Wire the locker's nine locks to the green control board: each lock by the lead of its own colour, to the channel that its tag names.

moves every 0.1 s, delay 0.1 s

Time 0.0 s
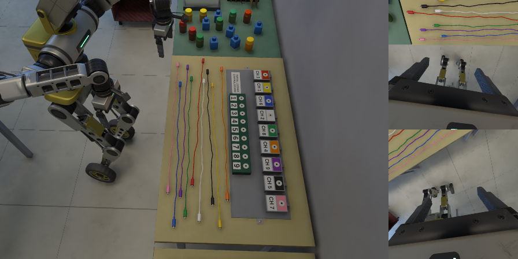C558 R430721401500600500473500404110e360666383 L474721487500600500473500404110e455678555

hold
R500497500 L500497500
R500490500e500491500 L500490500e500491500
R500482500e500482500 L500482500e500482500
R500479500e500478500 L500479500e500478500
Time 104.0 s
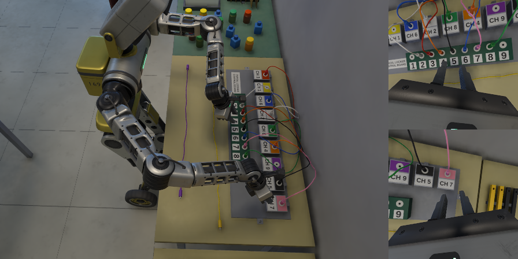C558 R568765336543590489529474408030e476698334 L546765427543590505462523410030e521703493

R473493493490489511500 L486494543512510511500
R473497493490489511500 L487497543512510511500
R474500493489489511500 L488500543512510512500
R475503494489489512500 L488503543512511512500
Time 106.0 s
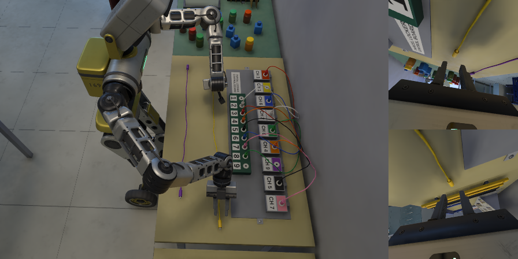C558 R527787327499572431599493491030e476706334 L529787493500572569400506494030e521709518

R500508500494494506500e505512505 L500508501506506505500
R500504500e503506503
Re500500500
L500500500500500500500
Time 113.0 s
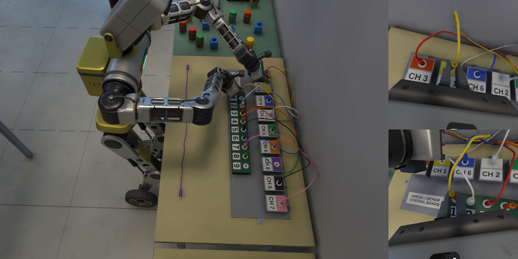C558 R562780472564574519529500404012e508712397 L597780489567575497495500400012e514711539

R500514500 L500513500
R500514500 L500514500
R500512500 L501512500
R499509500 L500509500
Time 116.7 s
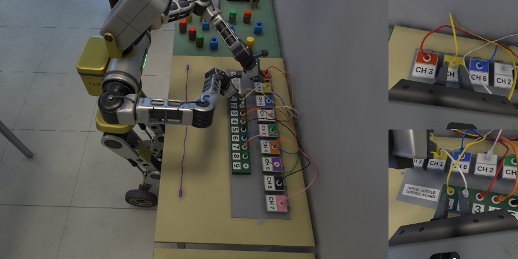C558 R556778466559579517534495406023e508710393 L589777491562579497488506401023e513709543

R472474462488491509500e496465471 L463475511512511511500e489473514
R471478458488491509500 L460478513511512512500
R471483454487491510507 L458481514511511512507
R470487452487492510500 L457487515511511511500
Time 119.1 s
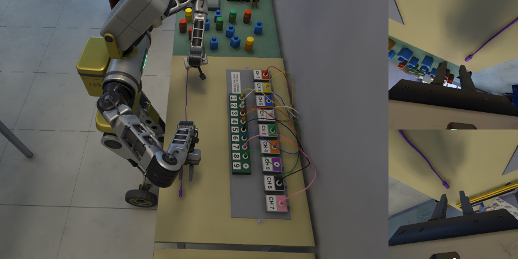C558 R492784361496578438598490482030e479700336 L506784523504577564401513491030e510699548

R489515494489492508500 L475515507510510510500
R495511498491494506500 L481511506508508507500
R499507500495497504500 L488507504505504504500
L495503502502502502500
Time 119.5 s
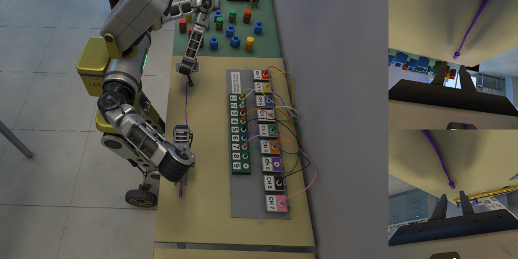C558 R488790359496567426600499494030e487707343 L497790526504567574400501505030e515708539

R500500500500500500500
R500500500
hold
hold
hold
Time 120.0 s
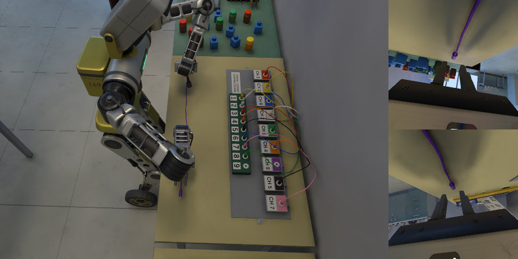C558 R488790359495567426600500494030e488707344 L496790526505567574400500506030e515709538

L501501500
hold
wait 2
R500502494500499500491 L500502505500499500491
R500505488e491502491 L500504510
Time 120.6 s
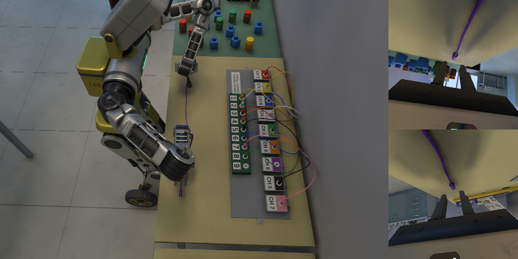C558 R488790359495567426600500494030e487707344 L496790526505567574400500506030e515709538

R499508487e488508489 L500508511
R500511490500499500500e490510491 L500511508
R500512493e494510496 L499512506e495511507
R500512496e496510498 L499512504500499500500e494513509
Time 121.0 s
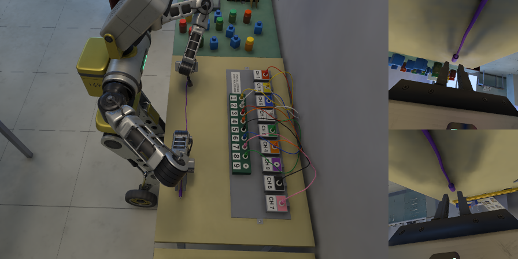C558 R488793354496567426600500495021e483710340 L496793530504567574400500505021e514710541

R500510498e497510499 L500510502
R500507499e496509498 L501507500
R500504500 L500504500
hold
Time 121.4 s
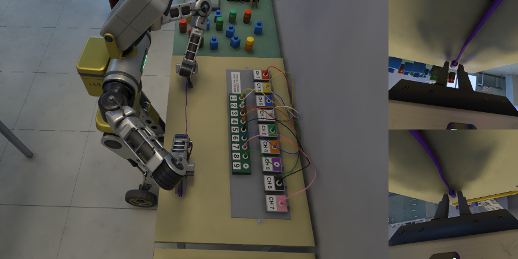C558 R488797353497567426600500495021e482714339 L496797531503567574400500504021e512715542

hold
R500500500500500500479 L500500500500500500479
hold
hold
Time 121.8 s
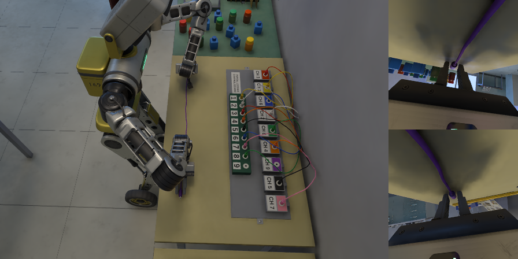C558 R488798353497567426600500495013e481715339 L496798531503567574400500504016e512715542

hold
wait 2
R500490501503501500500 L501490498497500500500
R501479502506501500500 L505479496493499500500
R504471502508502500500 L517471492491498500500
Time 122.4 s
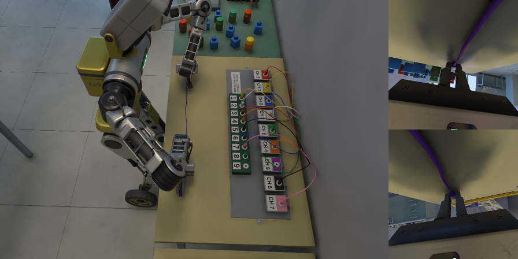C558 R488796353496568427600500495012e480713338 L496797531503568573400500504012e512713544

R507467502510503500500 L530467488491497500500
R514463501511503499500 L533463486489497500500
R519460500512504499500 L529460486487496500500
R517457500513506499500 L522457485486495500500
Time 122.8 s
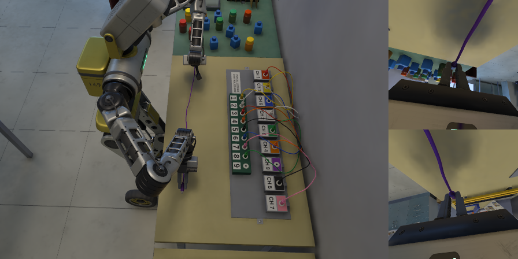C558 R491782353495578438600500491012e470703330 L507782526500578562400500500012e506700552

R514455500514507498500 L516455483486494499500
R519456499515507498500 L510456482486493498500
R527458498515508498500e486486497 L505458480485493498500e482483511
R533460498514509497500 L501461478485492498500
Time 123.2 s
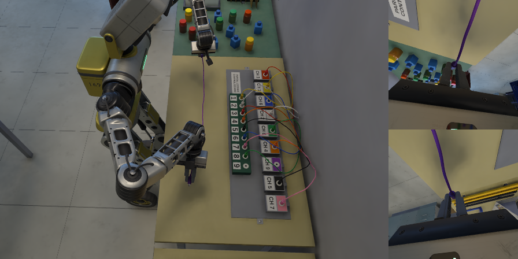C558 R499763353492590457598500482012e456696325 L514763518497590543400500491012e497691560

R536463497514509496500 L501463475486491498500
R537466496513510496500 L511466472487491498500
R540469496513510496500 L523469468487491497500
R542472497512510495500 L530472466487491496500
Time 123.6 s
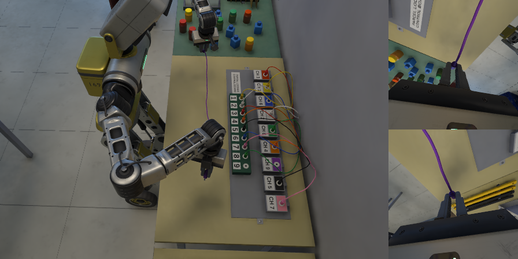C558 R514746352493597479595500468012e457691326 L516746507495597522402500479012e493685562

R543474497512511495500e519489510 L533474464487491496500e512487484
R543477497512511494500e520489512 L533478462488490495500e515487481
R544480497511511494500 L533481460488490495500e516490479
R544485498510511494500 L533484458488490495500
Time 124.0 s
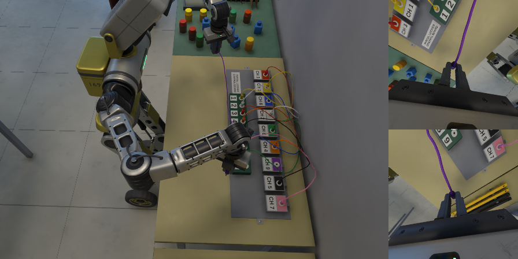C558 R533734350499600498588500453012e465686330 L530734491499600503406500465012e499679555

R544487499509512493500 L533487457489490494500
R543490501509512493500 L531490455490490494500
R542492502509511493500 L530493454490490494500
R541496503508510493500 L529496453491490493500e516496470
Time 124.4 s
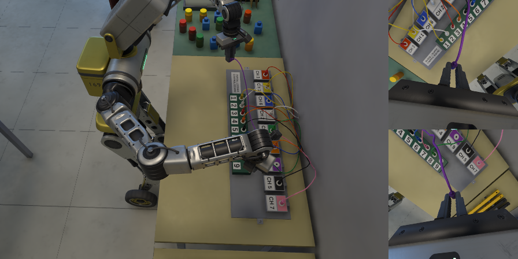C558 R552728349509599512579500438012e476686337 L543728472507599486413499451012e507677543

R539499504507510492500 L528500452492491493500e515496467
R536502506507511492500 L525503451492491493500e514499466
R534505508507510493500 L523506450492491493500e513502466
R531509511506509493500 L520509450492492493500e512503465
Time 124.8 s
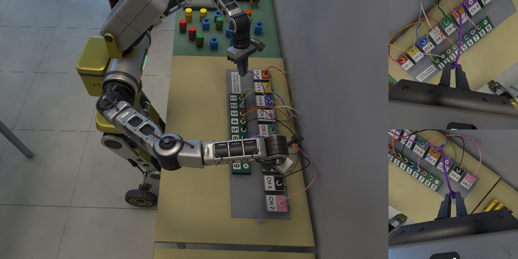C558 R569727351523595521568500427012e486688345 L555727450518595475421500439012e513676528

R528512513506509492500 L517513450493493493500
R524514514506508492500 L514516451494493493500
R522517515505507493500 L511519451494493493500
R519520518504506493500 L508522452494494493500e505509460
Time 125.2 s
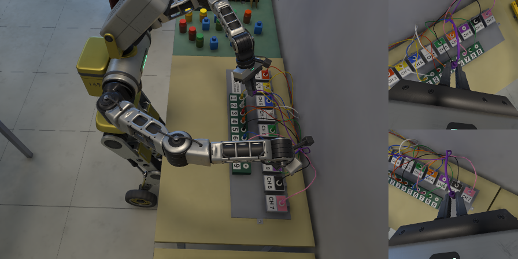C558 R582732356536590526558500418012e491692349 L562732428530590468428499430012e518678512

R516523520504506493500e500510498 L506525453495495493500e502509460
R512526520504505494500e497512496 L502527455495495494500
R509529522504504494500e499514496 L499530456495496494500
R507532522504503494500e497513496 L497534459496497494500
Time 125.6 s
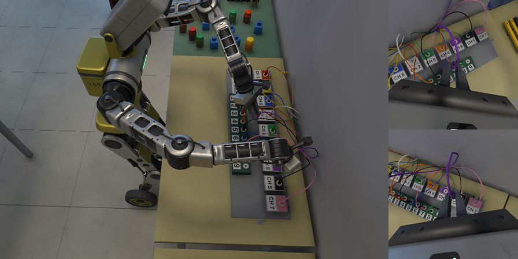C558 R589743364547584527550500414012e491697348 L564742407541584464434499424012e518683494

R504535522504503494500e498515496 L495537462497498494500
R502537522503502495500 L493539466497498494500
R500541522502502496500 L492542469497498495500e493533471
R499544521502501496500 L492545475497499496500e495544479
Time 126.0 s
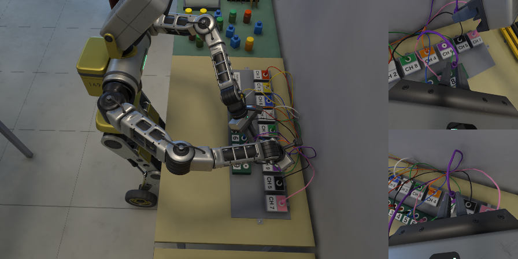C558 R592758374555578529547500411012e491704347 L561757390549578461438500422012e516693477

R498545517502500496500 L492547481498500497500
R499538510 L495541489499500498500e493539490
R499528505 L497529495e495532496
R499515502 L499516499500500499500
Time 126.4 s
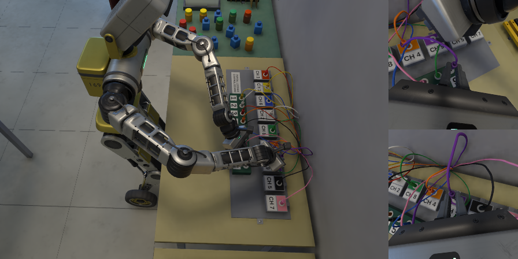C558 R592776381559575530546500411012e492713349 L558776381552575459439500421012e513710469

hold
hold
hold
R500508500 L500508501
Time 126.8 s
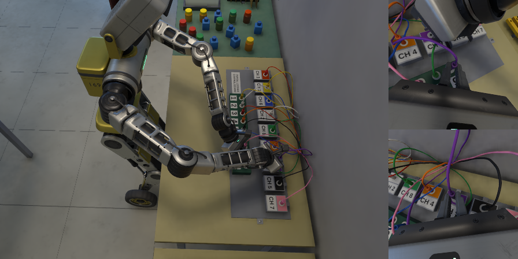C558 R591780382559574530546500411012e492716350 L558780381553574459439500421012e512715469

R500515500 L500514501
R500515500 L500514500
R501511500 L500511499
R500509500 L500509500
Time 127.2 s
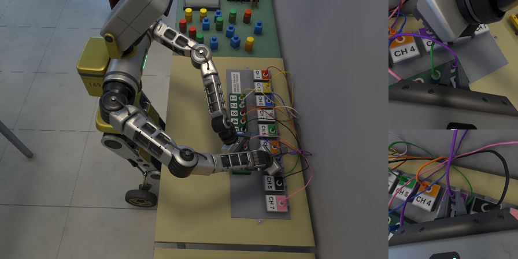C558 R591785381559575530546500411012e492719351 L558785381553574459439500421012e511718468

R500509500 L500509500
R500510500 L500510500e497511499
R499514500 L499511500e496513501
R498519500 L499514500
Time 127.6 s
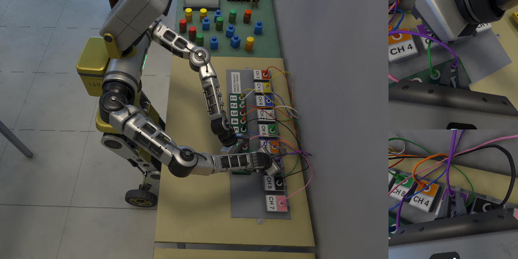C558 R591788382560574531546500411012e493721353 L558788381553574459439500421012e510721468

R497522500 L499516500
R497522500 L498515500
R497517500499500503500 L498512500
R498509500 L499506500
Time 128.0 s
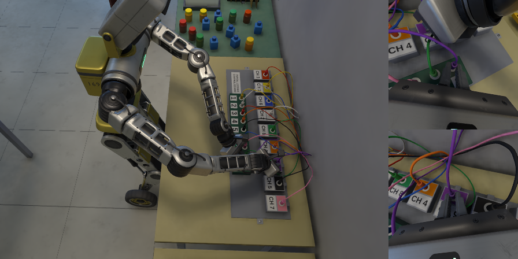C558 R591790382562572531545499411012e492724353 L558790381555572458439500421012e509724468

R499501500 L500500500
R499499500 L500499500
L500499500500500501500
hold
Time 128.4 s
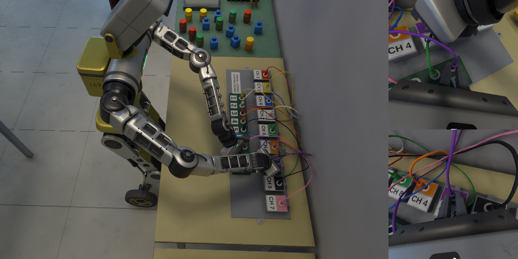C558 R592790382560574530545500411012e492722353 L558790381553574459438500421012e509723468

hold
R499499499
hold
L499498500
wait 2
L500499500
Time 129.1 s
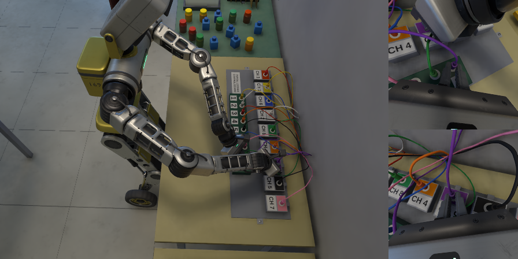C558 R592790382560574530545500411012e492722353 L558790381553574459438500421012e509723468

hold
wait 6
R499499499500500501511 L500500500500500500511
hold
hold
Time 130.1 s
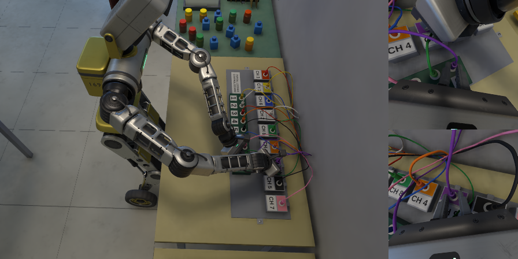C558 R591790381560574530545500411023e493722353 L558789381552574459438500421023e509723468

hold
R500497500 L499498501
R497488499 L496488503
R492477496 L493476506
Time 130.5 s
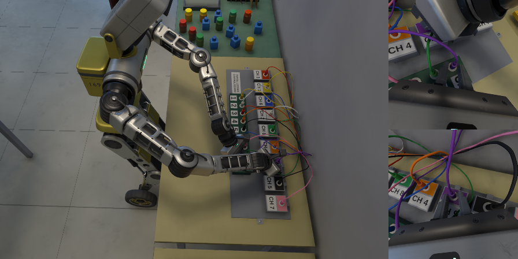C558 R591789381559575530545500411023e492722353 L558789381552574459438500421023e510723468

R486465493 L487465509
R482457490 L483458512e515470523
R479455488 L480455514e513467522
R476457487500500500527e475472475 L479456516500500500527e511468522
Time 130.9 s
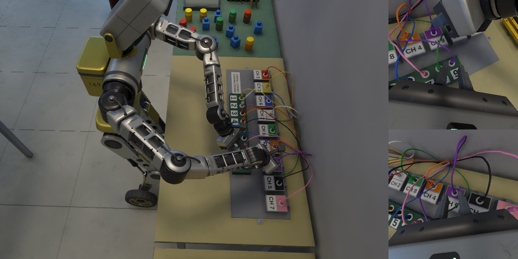C558 R585772378560574530545500411023e487712343 L552772386553574458438500421023e516713476

R474458486 L477458517
R475460487 L476461517
R479469489 L480470514
R485479492 L486480511
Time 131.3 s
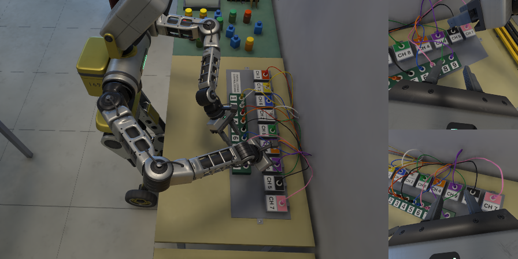C558 R573755372560574530545500411050e475702333 L542754393553574458438500421050e520701486

R493491496 L493490506
R498498499
hold
hold
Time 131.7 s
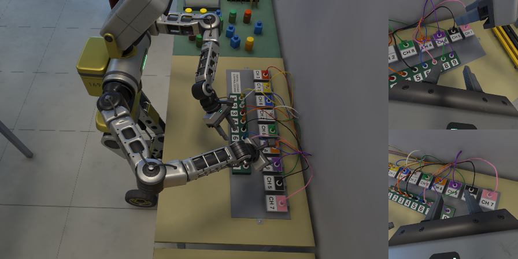C558 R570751371560574530545500411050e470700331 L539751395553574458438500421050e520697488

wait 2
L500501499
hold
L500501500
hold
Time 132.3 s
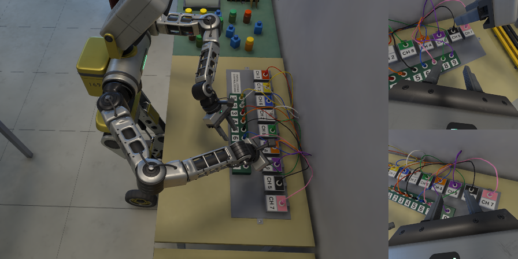C558 R570751371560574530545500411050e470700331 L539751395553574459438500421050e520698488

hold
hold
hold
hold
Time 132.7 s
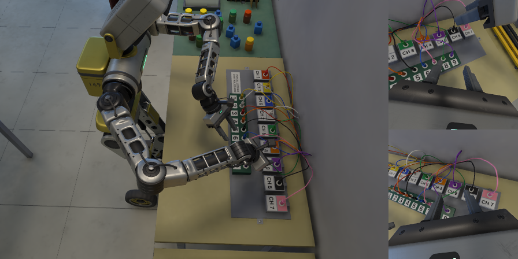C558 R570751371560574530545500411050e470700331 L539751395553574459438500421050e520698488

hold
hold
hold
hold
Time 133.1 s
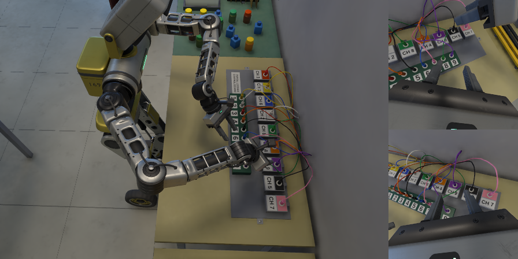C558 R570751371560574530545500411050e470700331 L539751395553574459438500421050e520698488

done
